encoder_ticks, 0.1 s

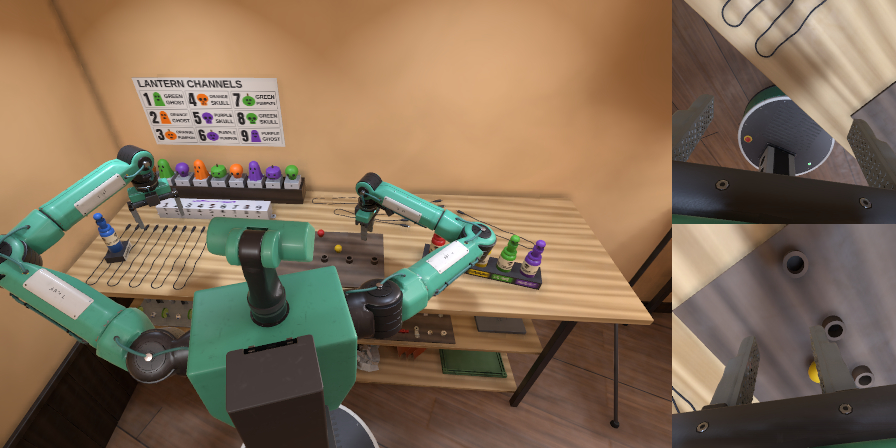R joints 78 65 -69 113 -91 101 -3, 518 -357 125, 0 0 -100, -76 65 0, 42. L joints 126 52 -106 98 -67 99 -118, 558 309 303, 0 0 -100, 29 -96 0, 110. Torso joints 555. Base. Camera -415 -48 1010, 74 -15 -65, -22 -97 -2
2933,2793,1265,3334,1014,3200,2014,42,3484,2642,837,3169,1290,3176,708,110,555,0,0,2048

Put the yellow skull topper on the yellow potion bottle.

2925,2739,1256,3319,994,3196,1862,42,3484,2642,837,3168,1290,3176,708,110,555,0,0,2048
